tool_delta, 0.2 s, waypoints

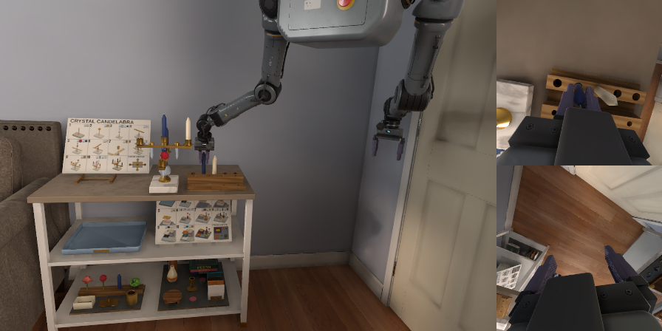R 619 276 1398, 0 100 0, 77 0 -64, 94. L -206 383 1596, -6 94 34, 98 0 18, 22. Base. Camera 1225, 1 24 97, 100 -5 0

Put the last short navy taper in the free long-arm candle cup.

R500500500 L488504474501498493490 B500500500
